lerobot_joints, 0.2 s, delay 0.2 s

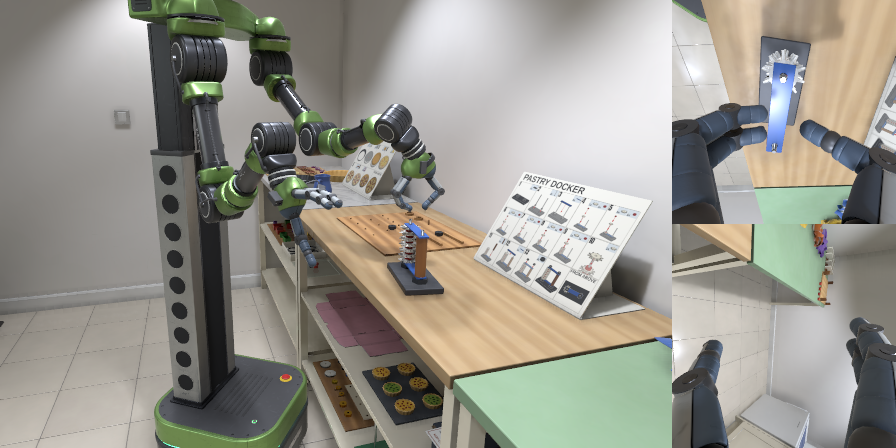R joints 35 9 121 0 -106 -1, 533 -538 226, 74 -50 -45, 37 -25 89, 126, tips 0 -75 146, 12 74 147, -12 74 147. L joints -37 49 58 -35 -87 -120, 662 -144 192, 1 -1 -100, 89 46 0, 29, tips 0 23 129, 12 -23 131, -12 -23 131. Torso joints 676. Base. Camera 823 -1360 482, -29 92 -26, 95 30 1
{"right_j1.pos": 35.2, "right_j2.pos": 8.7, "right_j3.pos": 121.0, "right_j4.pos": 0.2, "right_j5.pos": -106.5, "right_j6.pos": -0.7, "right_grip.pos": 100, "right_thumb_x.pos": 0.0, "right_thumb_y.pos": -74.9, "right_thumb_z.pos": 145.6, "right_index_x.pos": 11.5, "right_index_y.pos": 73.7, "right_index_z.pos": 146.7, "right_middle_x.pos": -11.5, "right_middle_y.pos": 73.7, "right_middle_z.pos": 146.7, "left_j1.pos": -37.3, "left_j2.pos": 49.0, "left_j3.pos": 58.2, "left_j4.pos": -35.3, "left_j5.pos": -87.1, "left_j6.pos": -119.7, "left_grip.pos": 23, "left_thumb_x.pos": 0.0, "left_thumb_y.pos": 23.4, "left_thumb_z.pos": 129.2, "left_index_x.pos": 11.5, "left_index_y.pos": -23.1, "left_index_z.pos": 130.9, "left_middle_x.pos": -11.5, "left_middle_y.pos": -23.1, "left_middle_z.pos": 131.1, "t1.pos": 675.8, "forward.pos": 0.0, "left.pos": 0.0, "turn_left.pos": 0.0}

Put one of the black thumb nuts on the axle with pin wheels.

{"right_j1.pos": 35.2, "right_j2.pos": 8.7, "right_j3.pos": 121.0, "right_j4.pos": 0.2, "right_j5.pos": -106.5, "right_j6.pos": -0.7, "right_grip.pos": 100, "right_thumb_x.pos": 0.0, "right_thumb_y.pos": -74.8, "right_thumb_z.pos": 145.6, "right_index_x.pos": 11.5, "right_index_y.pos": 73.6, "right_index_z.pos": 146.8, "right_middle_x.pos": -11.5, "right_middle_y.pos": 73.6, "right_middle_z.pos": 146.8, "left_j1.pos": -29.9, "left_j2.pos": 42.9, "left_j3.pos": 68.3, "left_j4.pos": -38.0, "left_j5.pos": -95.5, "left_j6.pos": -115.7, "left_grip.pos": 30, "left_thumb_x.pos": 0.0, "left_thumb_y.pos": 27.3, "left_thumb_z.pos": 129.6, "left_index_x.pos": 11.5, "left_index_y.pos": -27.2, "left_index_z.pos": 130.8, "left_middle_x.pos": -11.5, "left_middle_y.pos": -27.2, "left_middle_z.pos": 131.0, "t1.pos": 675.8, "forward.pos": 0.0, "left.pos": 0.0, "turn_left.pos": 0.0}
